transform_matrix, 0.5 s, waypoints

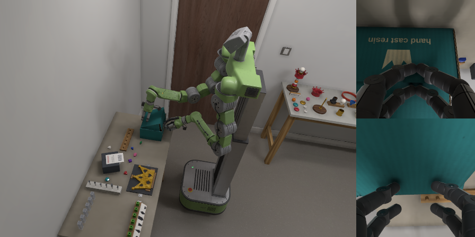R 585 12 967, 19 1 -98, -1 100 1, 44, tips 18 -29 147, 18 30 147, -18 30 146, -18 -30 147. L 427 28 924, 83 0 -55, 0 100 0, 0, tips 19 7 146, 18 -6 146, -18 -6 146, -18 7 146. Base. Camera 276 1361 2294, 4 -72 -69, -99 -14 9
right matrix: -0.982 -0.006 0.189 0.585 -0.005 1.000 0.007 0.012 -0.189 0.006 -0.982 0.967; gripper: 0.044; thumb: 0.018 -0.029 0.147; index: 0.018 0.030 0.147; middle: -0.018 0.030 0.146; ring: -0.018 -0.030 0.147
left matrix: -0.552 0.000 0.834 0.427 0.000 1.000 0.000 0.028 -0.834 0.000 -0.552 0.924; gripper: 0.000; thumb: 0.019 0.007 0.146; index: 0.018 -0.006 0.146; middle: -0.018 -0.006 0.146; ring: -0.018 0.007 0.146
base: 0.000 0.000 0.000

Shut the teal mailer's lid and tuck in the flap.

right matrix: -0.974 -0.012 0.226 0.512 -0.012 1.000 0.003 -0.012 -0.226 0.000 -0.974 0.974; thumb: 0.018 -0.030 0.147; index: 0.018 0.029 0.146
left matrix: -0.552 0.000 0.834 0.427 0.001 1.000 0.001 0.028 -0.834 0.001 -0.552 0.924; thumb: 0.019 0.004 0.145; index: 0.018 -0.001 0.144; middle: -0.018 -0.002 0.145; ring: -0.018 0.002 0.145
